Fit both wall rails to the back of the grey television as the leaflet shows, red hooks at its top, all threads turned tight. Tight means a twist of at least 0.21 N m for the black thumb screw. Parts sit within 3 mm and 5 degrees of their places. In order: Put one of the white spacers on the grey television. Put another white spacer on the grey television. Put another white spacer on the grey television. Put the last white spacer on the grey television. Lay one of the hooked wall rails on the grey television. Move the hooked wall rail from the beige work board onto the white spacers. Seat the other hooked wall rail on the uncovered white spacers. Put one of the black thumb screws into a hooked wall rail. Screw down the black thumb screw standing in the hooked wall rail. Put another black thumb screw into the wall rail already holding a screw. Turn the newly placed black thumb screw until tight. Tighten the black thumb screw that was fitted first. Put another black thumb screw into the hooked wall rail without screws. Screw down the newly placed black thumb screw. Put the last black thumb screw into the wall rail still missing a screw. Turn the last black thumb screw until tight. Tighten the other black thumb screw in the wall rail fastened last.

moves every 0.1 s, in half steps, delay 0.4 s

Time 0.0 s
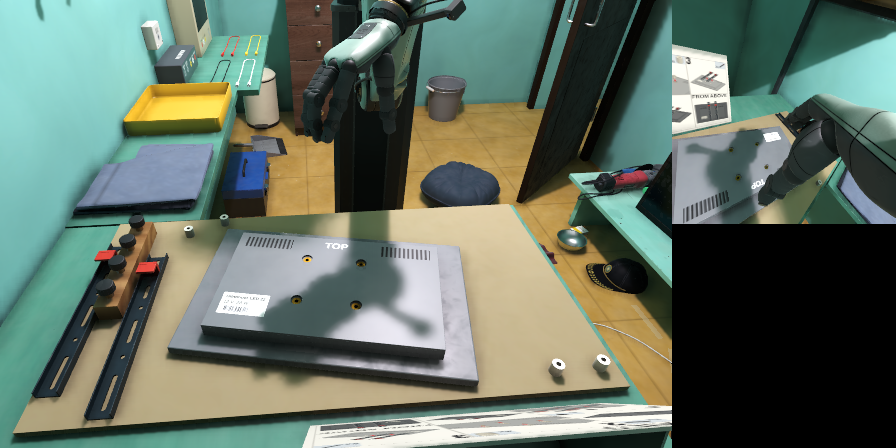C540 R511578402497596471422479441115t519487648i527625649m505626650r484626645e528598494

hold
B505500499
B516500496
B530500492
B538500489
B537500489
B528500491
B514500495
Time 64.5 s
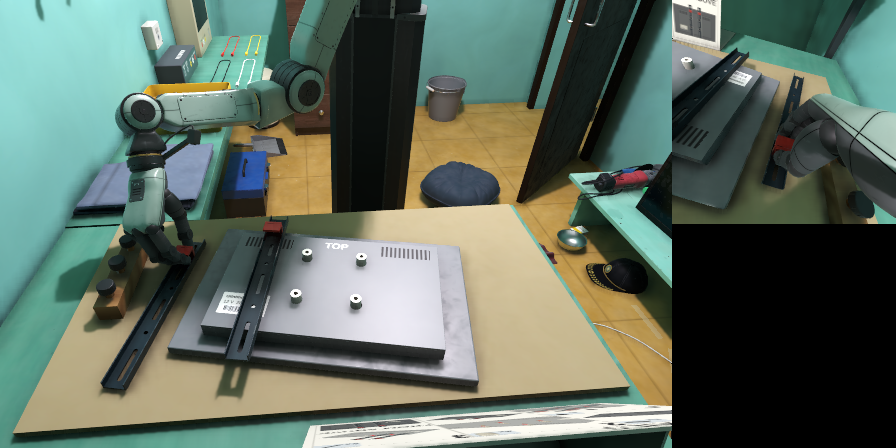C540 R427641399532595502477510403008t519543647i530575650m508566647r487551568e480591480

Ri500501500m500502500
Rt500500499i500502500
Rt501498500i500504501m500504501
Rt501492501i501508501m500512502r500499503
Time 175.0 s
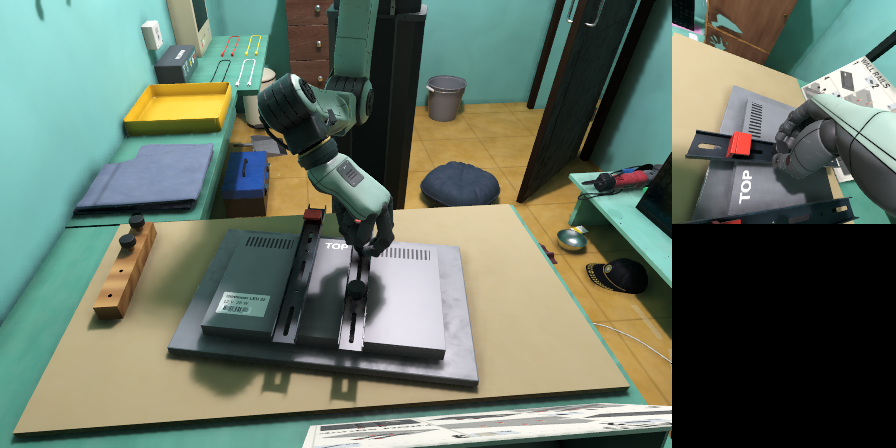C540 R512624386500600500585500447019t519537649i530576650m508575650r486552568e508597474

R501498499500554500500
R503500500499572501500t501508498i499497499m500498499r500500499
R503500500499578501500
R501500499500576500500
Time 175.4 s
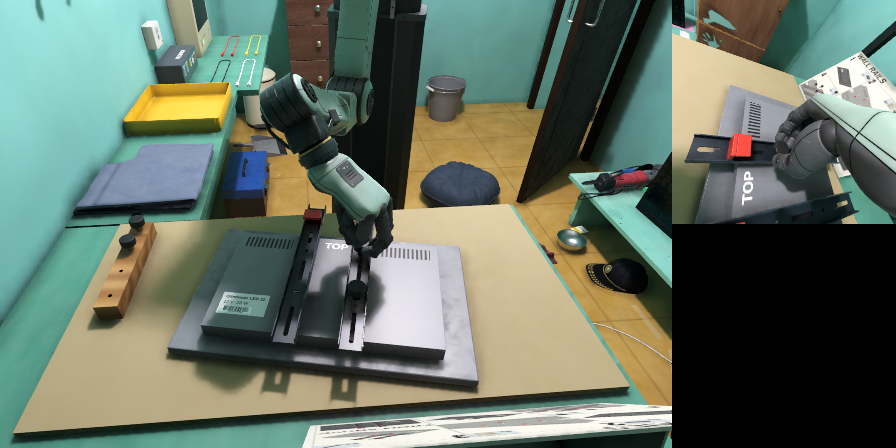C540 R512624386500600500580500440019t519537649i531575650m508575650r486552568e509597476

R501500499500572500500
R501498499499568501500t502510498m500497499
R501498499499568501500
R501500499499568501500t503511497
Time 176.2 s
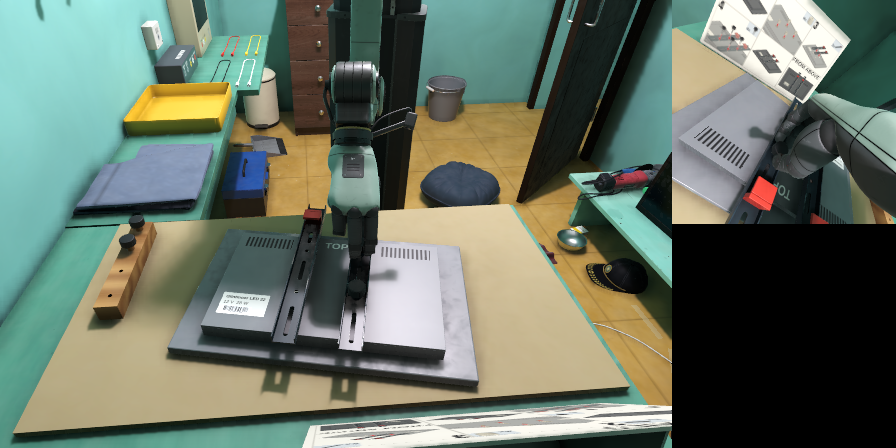C540 R512624387501600500487500401019t518537649i530575649m508575650r486552567e518603495

R501500499501578501500
R500500497501582501500t502508498
R500500497501586501500
R500498497501564501500t501504499i500498500m500499500
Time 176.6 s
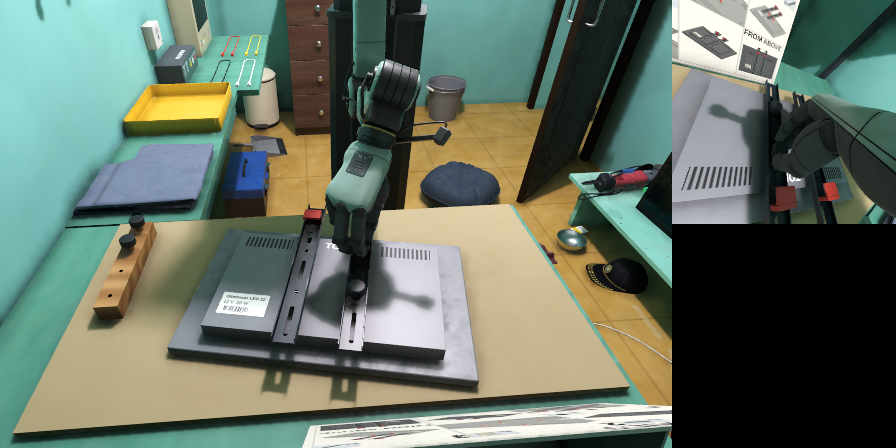C540 R513624387501600500438500421019t518537649i530575650m508575650r486552567e521602493

R501498499501520501500t500501500i500501500m500501500
R500500500503476500500t501500500
R500500500501440499500t501499500m500501500
R499500501500420500500i500501500
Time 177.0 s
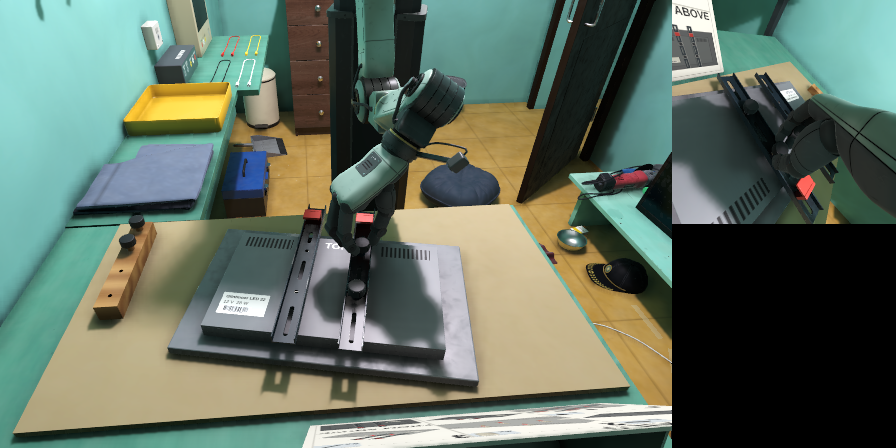C540 R513624387500600499404500471019t518537649i530575649m508575650r486552567e525599480

R499500501500418500500t500499500i500502500m500501500
R499500501500424500500t500496500i500504500m500504500
R499500501500426500500i500503500
R499502501499430499500i500501500r500499502
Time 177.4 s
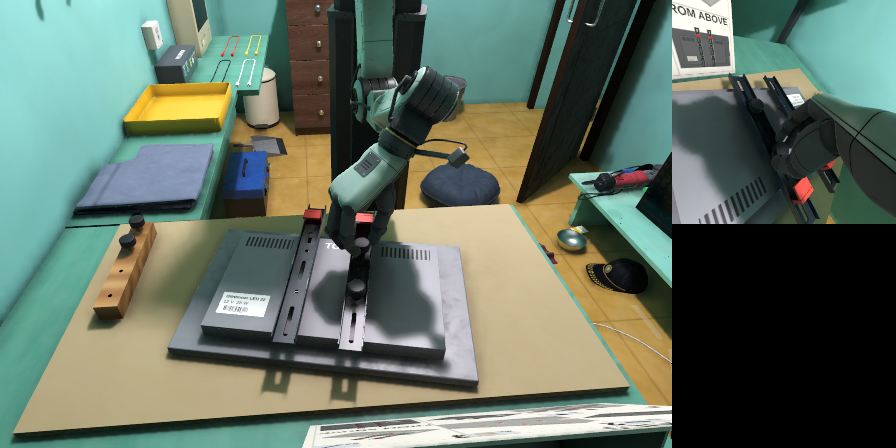C540 R513624386500600500415500447022t519535649i530576649m508576650r486552567e525600482

R500500500499432499500r500498506
R500500500499432499500t501500500i500500501r500499506
R499500501499432499500r500499507
R497502500500432500500i500501500r500499506
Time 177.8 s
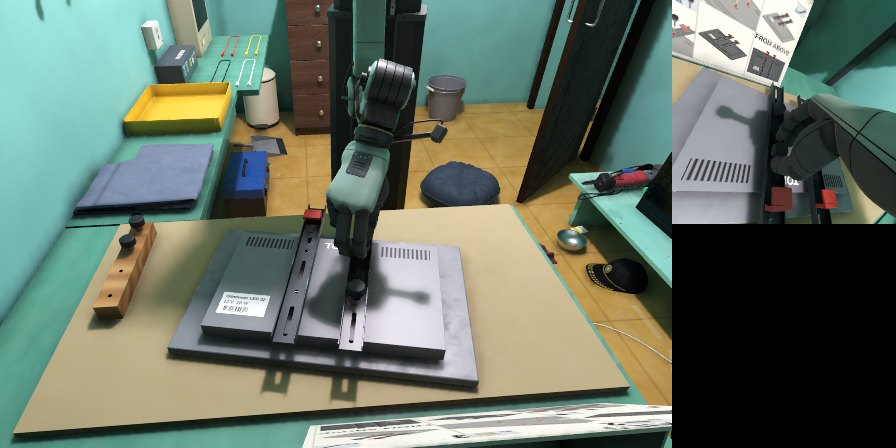C540 R512624386500600501458500409030t519531649i530580650m508580650r486552567e521602493

R499502499500430500500r500498505
R500500500501426499500t500501500r500499503
R500500500501424499500
R499500499501420499500t500505500i500496500m500496500r500500501
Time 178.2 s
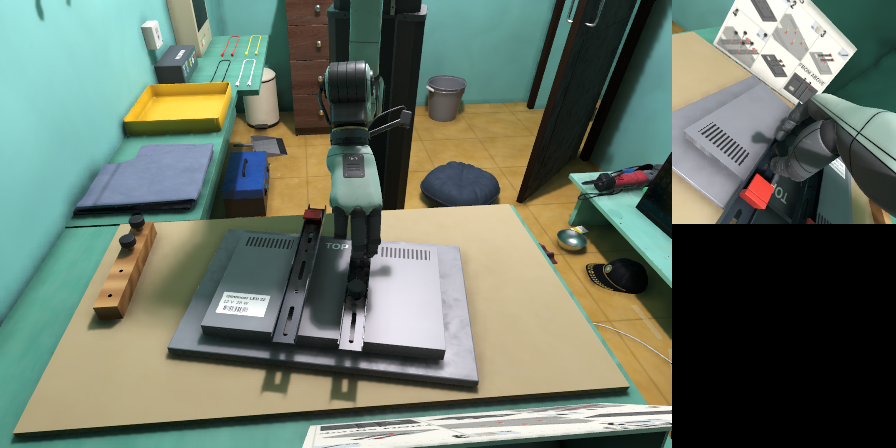C540 R512624387500600500509500400030t519531649i530580650m508580650r486550575e518603494

R499500499501416499500t500506500m500495500
R499498499501420499500i500495500m500495500
R499498499501446499500t500504499i500499500m500499499
Rt501511497i500497499m500497498r500500497
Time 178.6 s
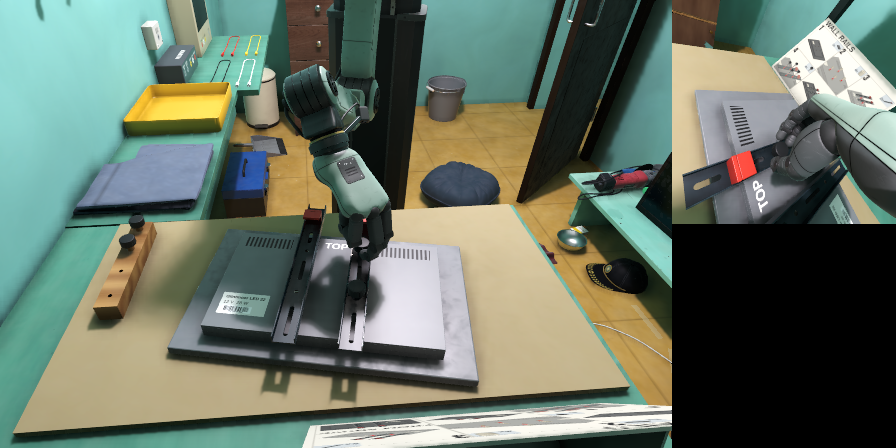C540 R512624386500600499562500421029t519532649i530581650m508580650r486548579e513601485

R501500501501510501500i499496498m500497498r500500496
R501500501501534501500t501512496i499495498m500496498
R501500501500562500500t501514496i499494498m500496498r500500497
R503500500500580500500t502516495i499492498m500494498r500500497
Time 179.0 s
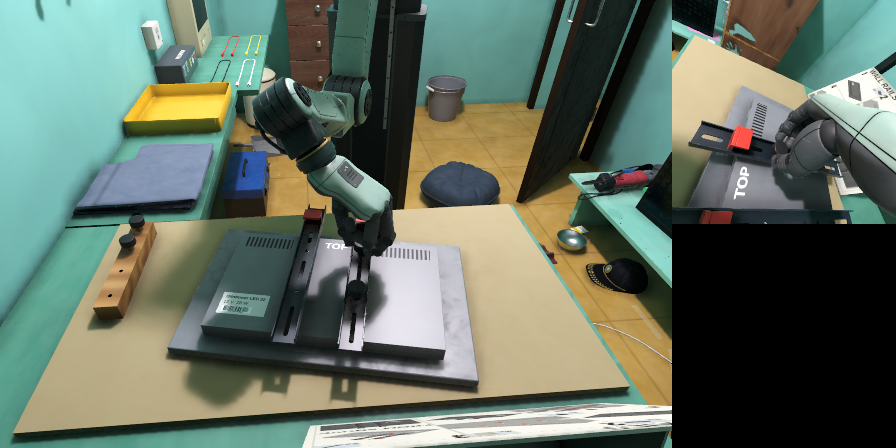C540 R512624386500600499591499459021t520536649i531577650m508575649r486548579e508596472

R504498501500582500500t503518494i499491498m500494498r500500497
R503500500500578500500r500501497
R503500500500576500500i499493498r500501497
R503498500499572501500t504517495r500501497
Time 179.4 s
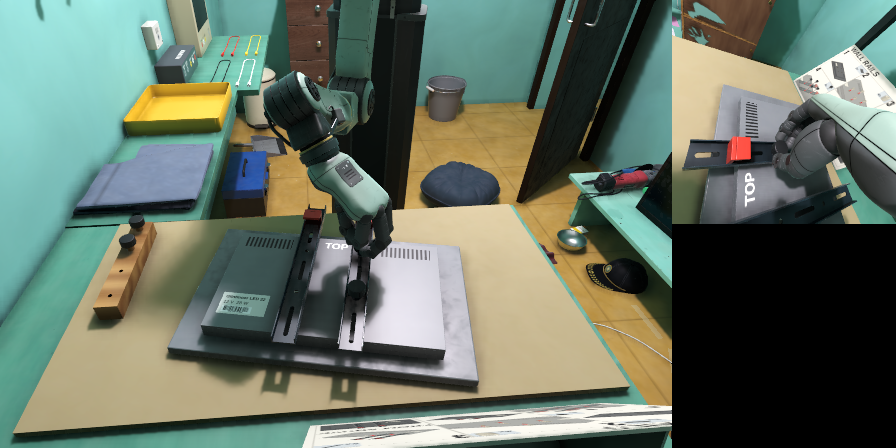C540 R512624386500600500572500431018t519538648i530576649m508574648r486548575e510598478

R503500500499570501500
R504500498499568501500t504515496i499494498m500495498r500501498
R504500498500568500500
R503500497500568500500r500502498
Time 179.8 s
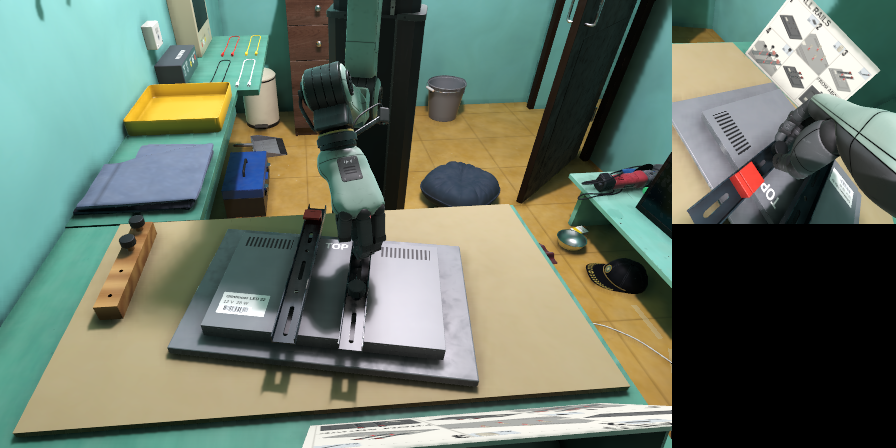C540 R512624387500600501522500403018t518538648i531575649m508574648r486549571e516602490

R503500497500568500500t505514496m500496498
R503498497500572500500
R503500497499574501500
R503500497500576503500t505515495
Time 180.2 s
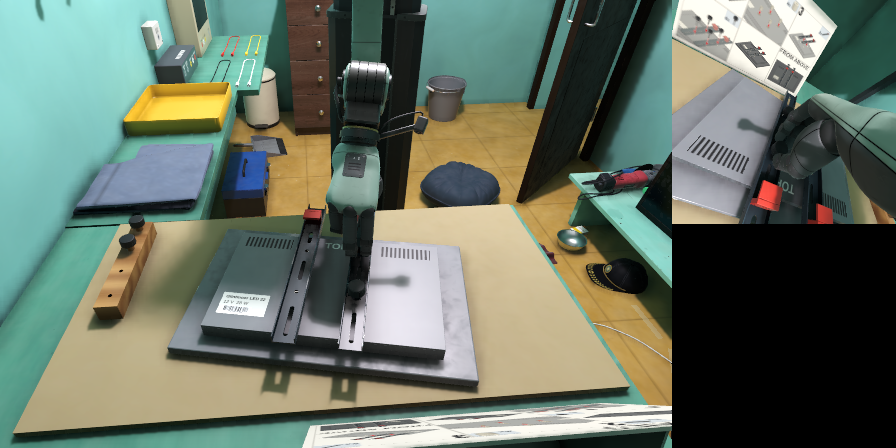C540 R512624387501600500471500404018t518538648i531575649m508574648r486551568e519603495

R503498497501580501500
R503498494500586500500t505516495i498493498m499495498
R501498496500564500500t505519495i498490498m499493498
R501498496501528501500t505520494i498490497m500492498
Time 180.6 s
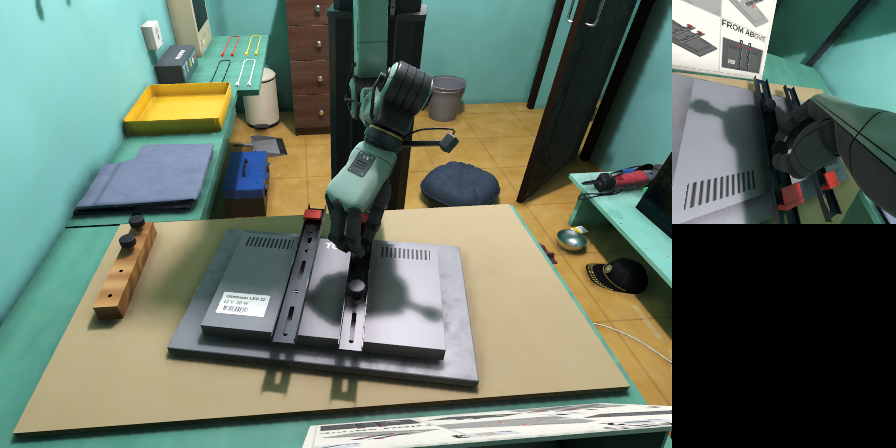C540 R512625387500600500426500433018t519537648i531575649m508574648r486552567e522602490

Rt505521494
R500498497500502500500t505519494m500493497
Rt505517495i499492497m500494497
Rt505515496i499493498m500495498
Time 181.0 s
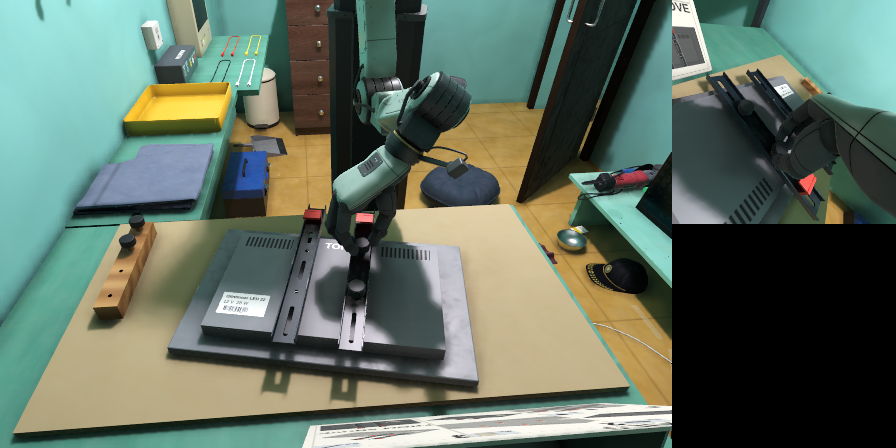C540 R513625387500600500403500477018t519538648i530575650m507574648r486552567e526598478

R500498497500496500500t502507498i500497499m500498499
R500498497500488500500t499500500i499500500m500500501
R500500497499466499500t500499500i500501500m500501500
R500500497499436499500
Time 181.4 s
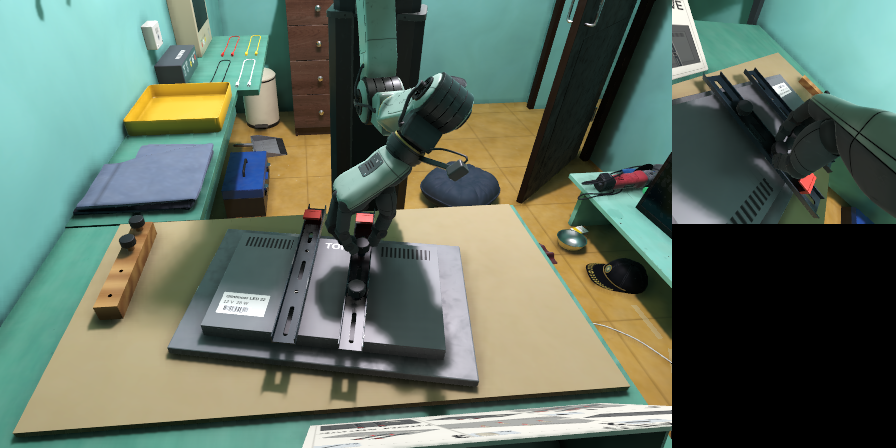C540 R513624387500600500402500478018t519538648i530575649m508573648r486552567e527598476

R500500500499420501500t501500500i500501500m500501500
R499500501497420500500t500499500i500502500m500501500
R499500501499424499500t500497500i500503500m500503500
R499500501499428499500t499497499i500502500
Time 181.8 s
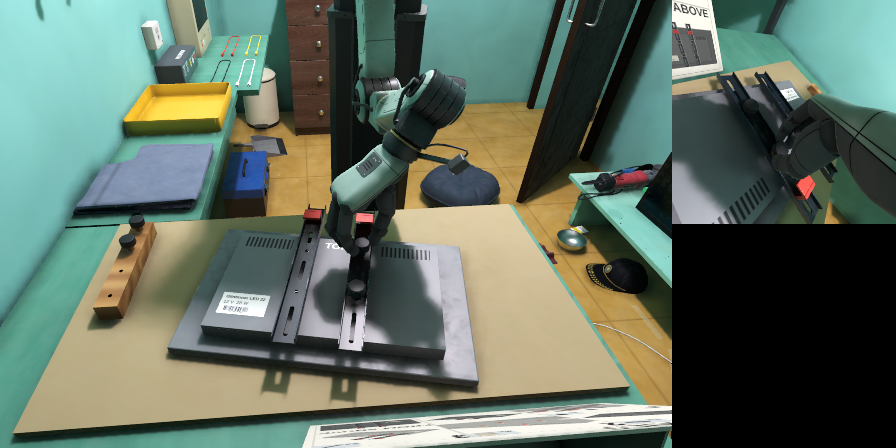C540 R513625386501600501409501459021t519535649i530577650m508575649r486552567e526599479

R500500500499430499500m500502500r500499502
R500500500499434499500t500499500m500502500r500498506
R499500501500434500500i500501500r500499506
R499500501500432500500r500499507
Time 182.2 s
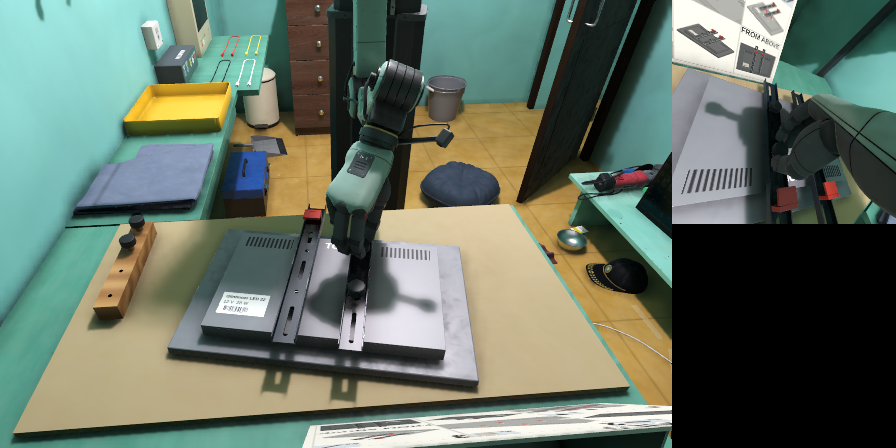C540 R513624387500600501448500415026t519533649i530579650m508578649r486552567e521602492

R499502499499432499500r500499506
R499502499500430500500r500498505
R497500500500426500500r500499503
R497500500501424499500i500501500m500501500
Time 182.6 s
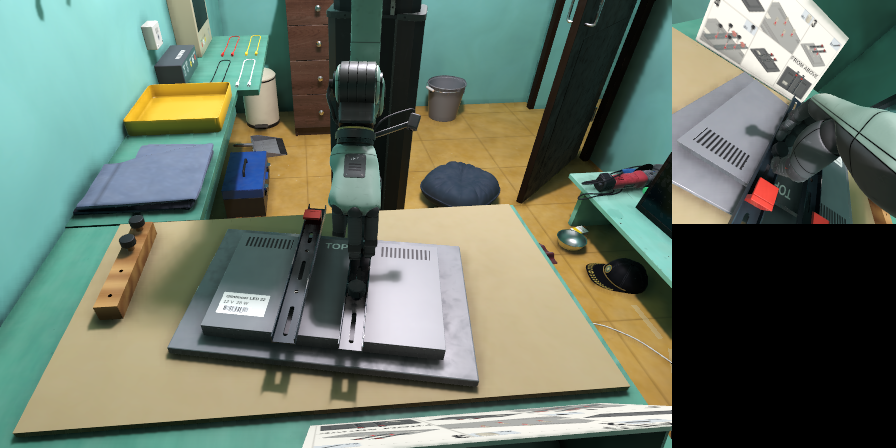C540 R513624387500600500497500400029t519532648i530580650m508580649r486550573e519603495

R500500500501420499500t501503500i500498500m500498500r500500501
R500500500501416499500t501505500i500496500m500496500
R499500499503424500500t500504500
R499500499503450500500t500504500i500496500m500496500
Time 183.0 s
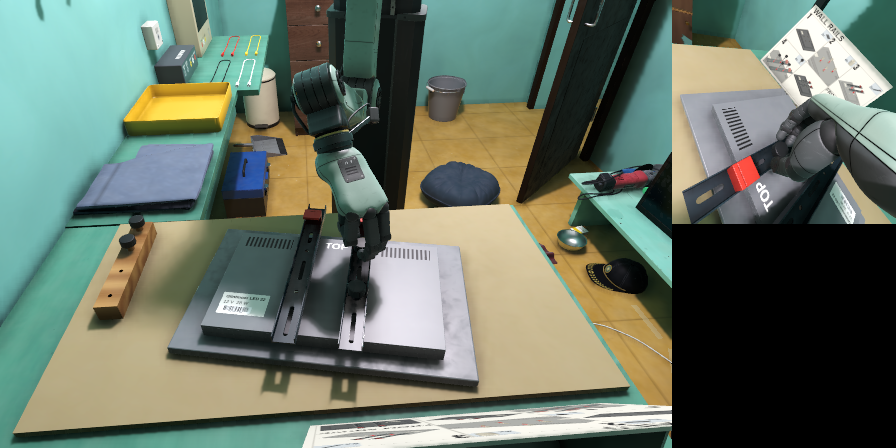C540 R512624386499600499550500414030t519532648i530580650m508580649r487548579e515601488

Rt500501499i500501500m500501500
R501498501500510500500t501512497i500496499m500496499r500500498
R501500501500538500500t502523492i499490496m500491496r500500496
R501500501501564501500t503529490i498487496m500488495
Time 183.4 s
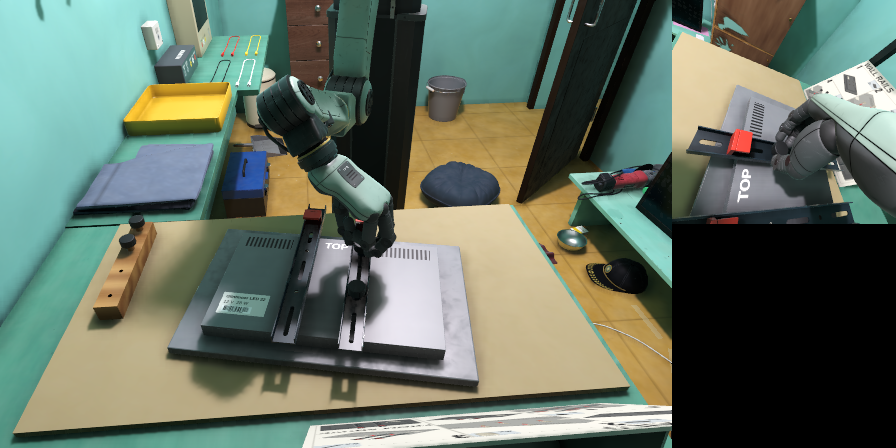C540 R512624386500600499589500455023t520535649i530577650m508576649r487548580e508597474

R501500501500580500500t504526490m500491496r500500496
R504500501500582500500t504526491m499490496r500500497
R504500501500578500500t504525491r500500497
R503500500500576500500t504523492i499489497m500491496r500501497
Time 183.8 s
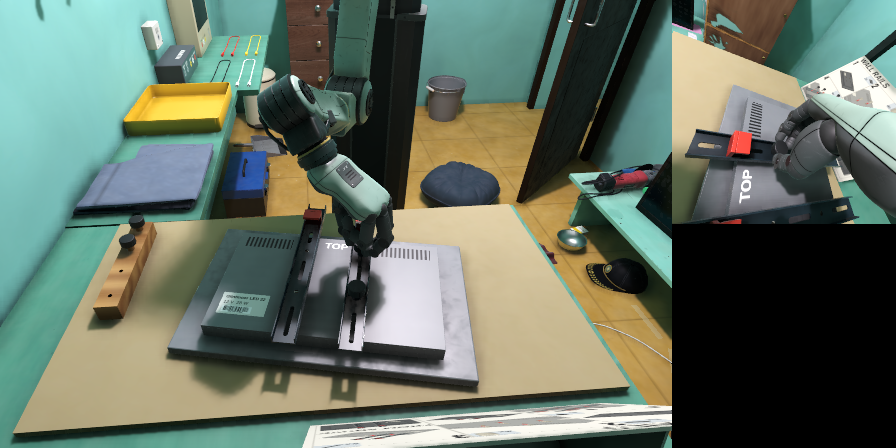C540 R512624386500600500581500442018t519538648i531575649m508574648r487548577e509597475

R503500500500572500500t504521493i499490497m500492497r500501497
R503500500499568501500t504520493i499491497m500493497r500501497
R504500498499568501500t504518495i498492498m500494498r500501497
R503500497500568500500t504517495
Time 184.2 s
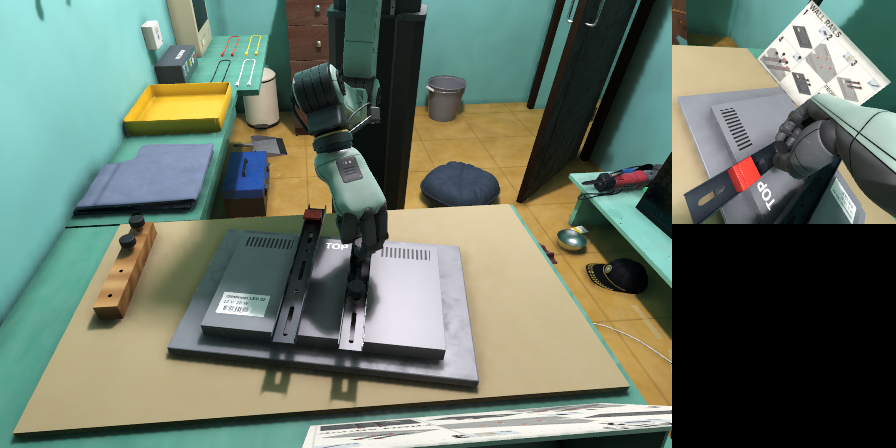C540 R512624387501600500534500406017t518538648i530575649m507574648r487548573e515601488

R503500497500568500500i499493498r500501498
R503500497501568501500t504516496m500495498r500502499
R503500497501570501500t504515496
R503500497500574500500i499494498
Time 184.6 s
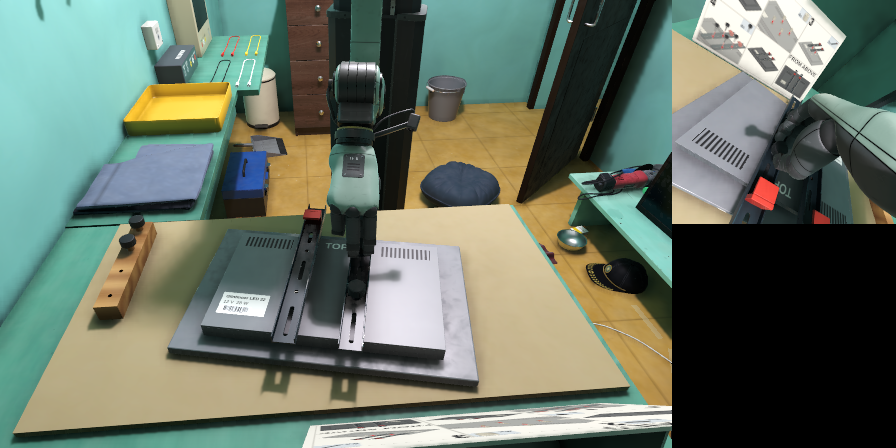C540 R512624387500600500482500402018t518538648i531575649m508574649r486550569e519603495

R503500497500576500500t505514496m500496498
R503500497501582501500
R501500496501586501500t504512497i499495499m500496499
R501500496500556503500t501506499i499498500m500498500
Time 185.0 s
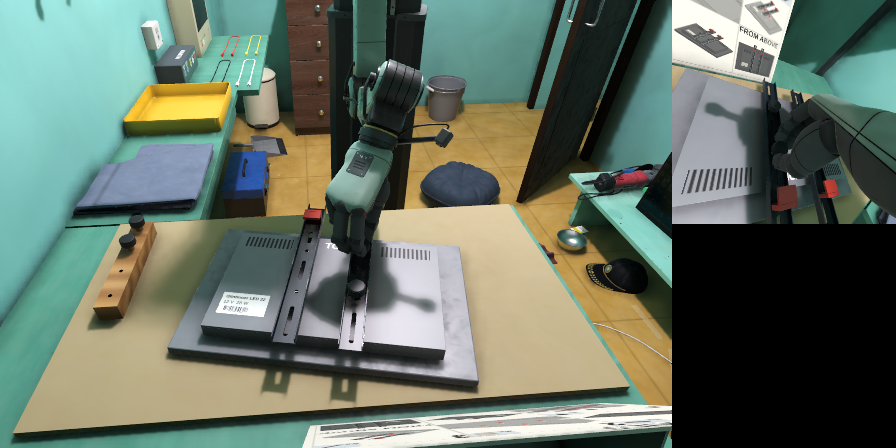C540 R512624387501600500435500424018t518538648i531575649m508574649r486552567e521602492

R500500497500512503500t499500500i500499500m500500501
R499500499500468500500i500501500m500501500
R499500499501434499500t501499500
R500500500500420500500i500502500m500501499
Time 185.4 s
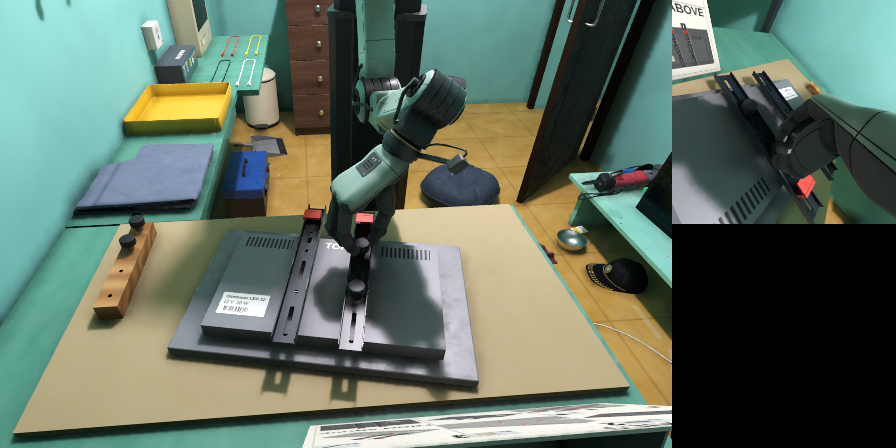C540 R513624387500600500404500473018t518538648i531576650m508574649r486552567e526599479

R500500500499420499500t500499500i500502500m500502500
R499500501499424499500t500498500i500502500m500503500
R499500501497428500500
R500500500497430500500
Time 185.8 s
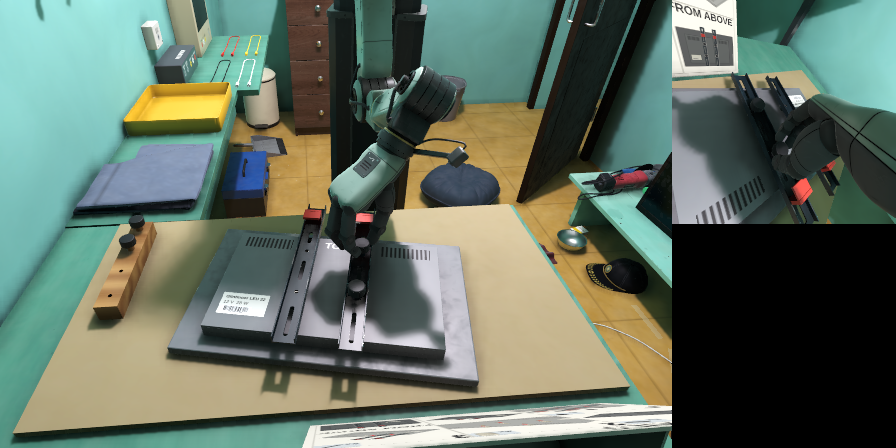C540 R513624386500600501417501444022t518535649i531577650m508576649r486552567e524600483

R500500500499432499500t500499500i500501500m500501500r500498505
R499500501500434500500t501499500r500499506
R499500499500434500500i500501500m500501501r500499506
R499500499499434499500t501499500i500501500r500499506
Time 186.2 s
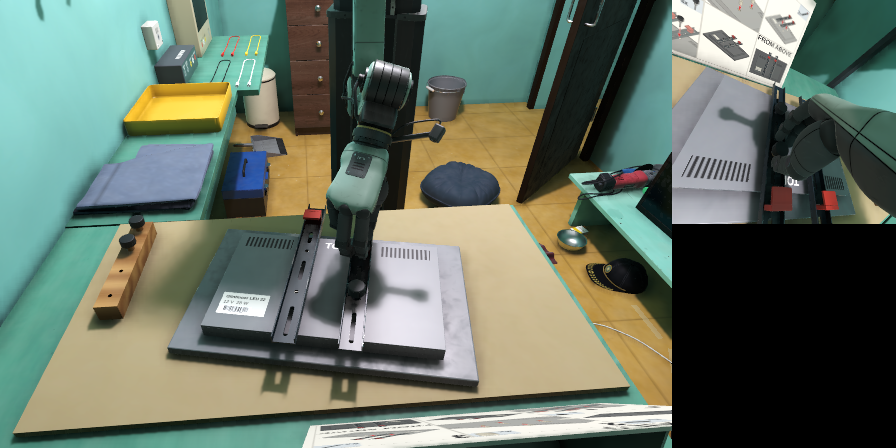C540 R513625387500600500461500408026t518533649i531579650m508579649r486552567e520602494

R497500500500432497500r500498505
R499500501501428499500m500501500r500498504
R499500499500424500500m500499500
R499500499500420500500t500504500i500497500m500496500
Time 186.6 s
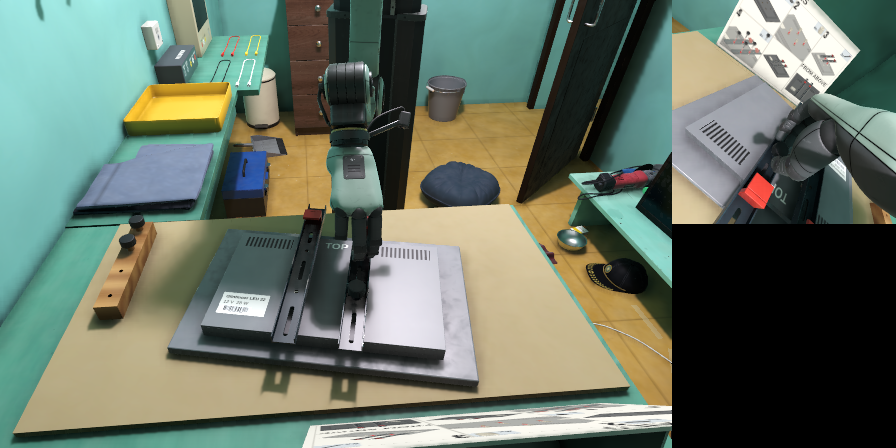C540 R512625386499600500511500401028t519532649i531580650m508580650r487550574e518602494

R499500499503414500500t500505500i500496500m500495500r500500501
R499500499503422500500i500496500m500495500
R500498500501450499500t500501500i499500500m500499500
Rt501510497i499497499m500496498r500500498
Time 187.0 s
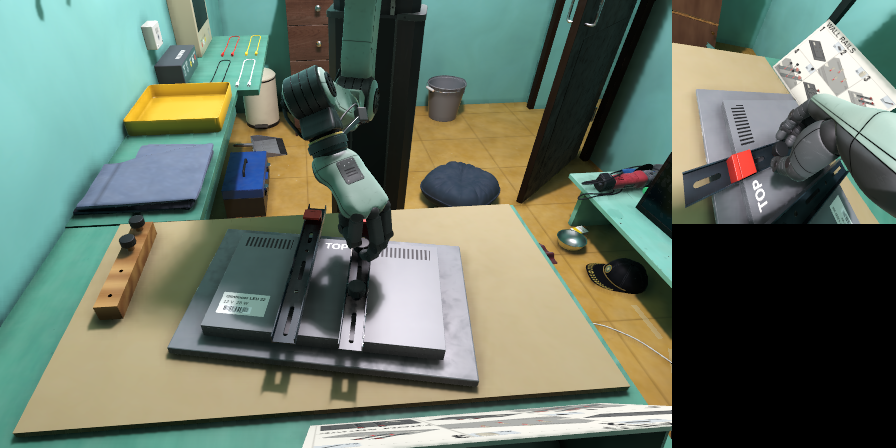C540 R512625386500600499563499422029t519532649i531580650m508580650r487548579e513601485

R501500501501512501500t502519494i499492497m500492496r500500496
R501500501501538501500t502521493i499491497m500491496
R501500501500564500500t502521493i499490497m499490496r500500496
R501500501500582500500r500500497
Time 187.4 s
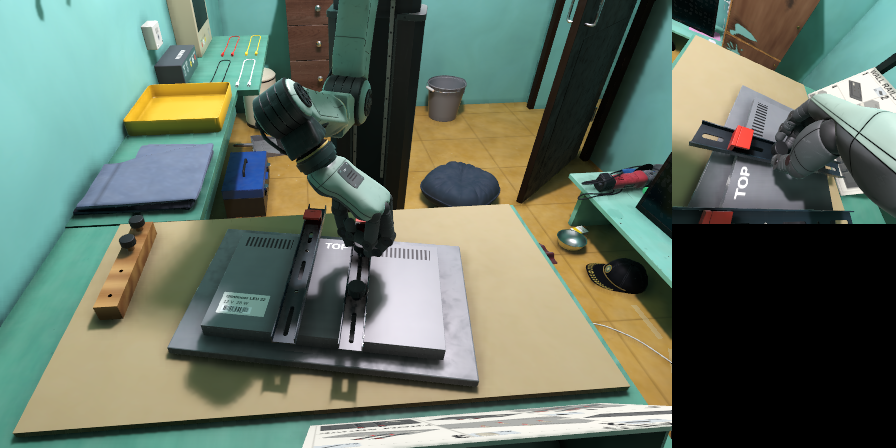C540 R512624386500600499591499459022t520535649i530577650m508575650r487548580e508596472

R503498500500582500500r500500497
R503500500500578500500t503520494r500501497
R503500500500576500500
R503498500499572501500t503518494i498492498m500492497r500501497
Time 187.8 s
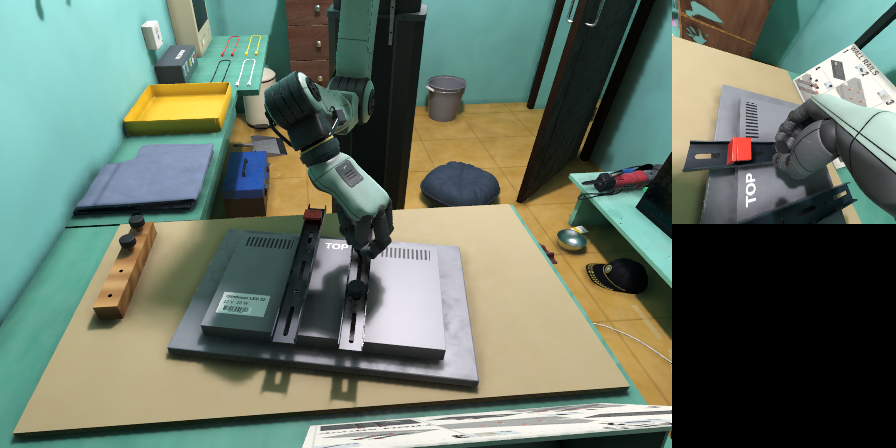C540 R512625387500600500572500430018t519538648i531575649m508574649r487548575e510598478

R503500500499570501500i498493498m500493497r500501497
R503500500499568501500t503516495
R501498499499568501500i499493498m500494498r500501498
R501500499500568500500t503515496r500502499
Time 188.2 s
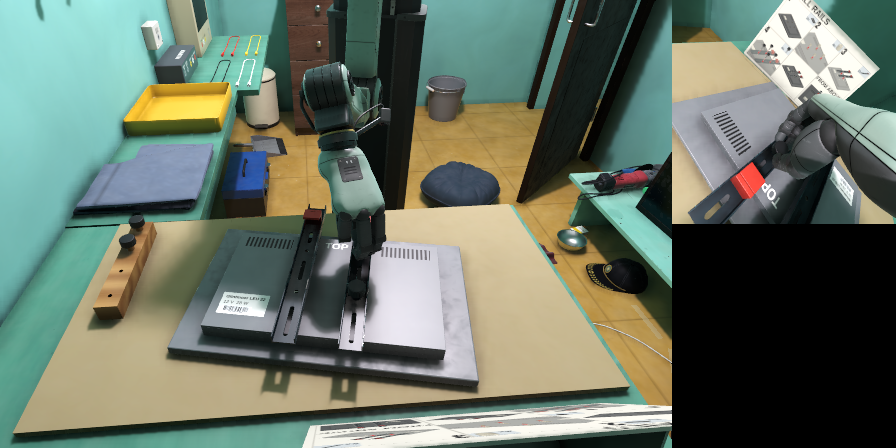C540 R512625387501600501521501402017t519538648i531575649m507573649r487549571e516602491

R501500499500568500500
R503500497500572500500i499494498
R503500497500574500500t503514496
R503500497500576503500m500495498
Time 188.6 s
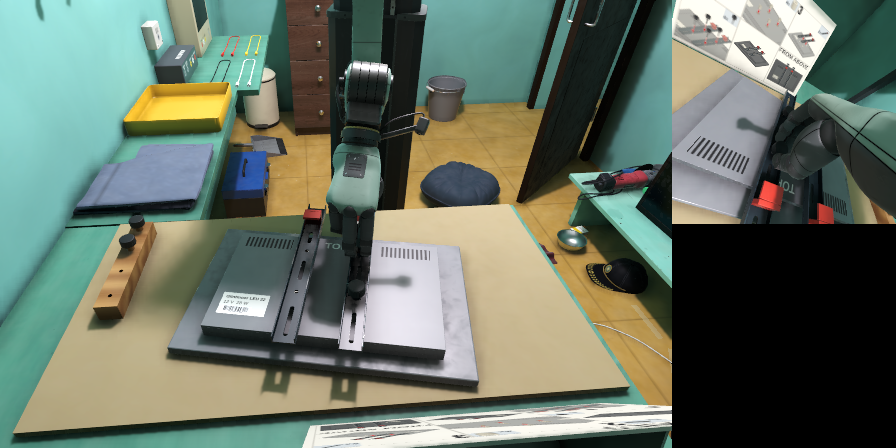C540 R512625387500600500470500405018t519538648i530575649m507574649r487551568e519603495

R503500497501582501500t504514496
R500500497500584500500
R500498497501562501500
R500498497501526501500t504515496m500494498
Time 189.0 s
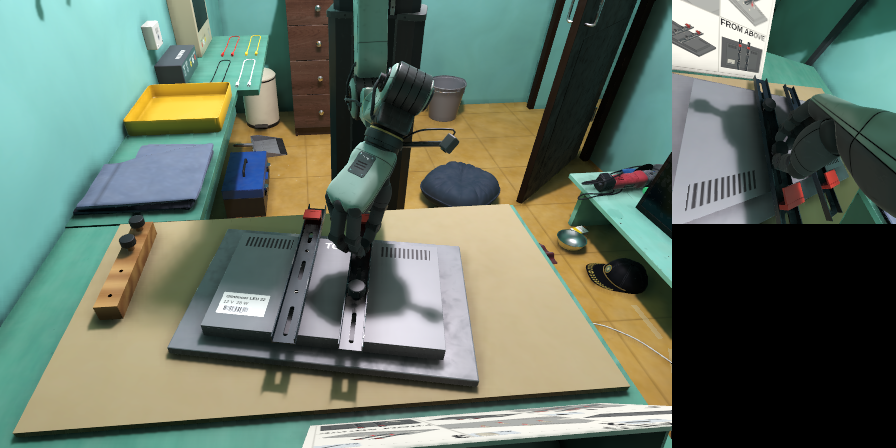C540 R512625387501600500425501434018t519537648i531575649m507573649r487552568e522602490

R500498497
R500498497499502501500
hold
Rt503514496m500495498
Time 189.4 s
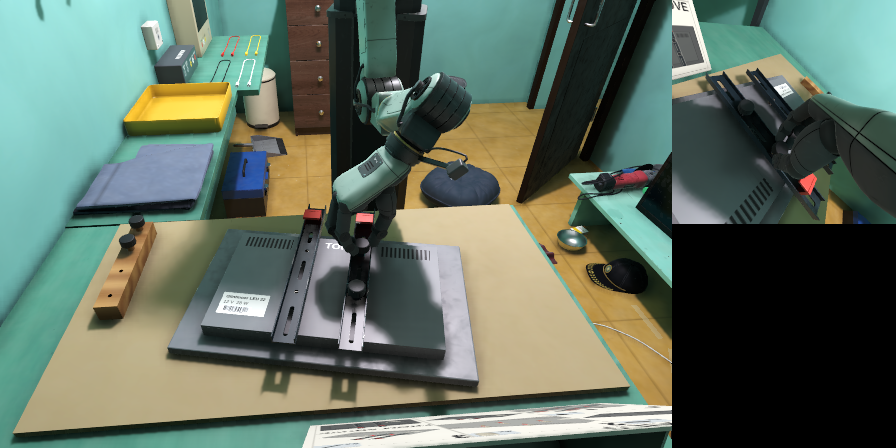C540 R513625387500600500403500478018t519538648i531575649m507574649r487552568e526598477

R500498497500494500500t501506498i499497499m500498499
R500498497500486500500t500499500i500501500m500500499
R500500497499462499500m500501500
R499500499499434499500i500501500
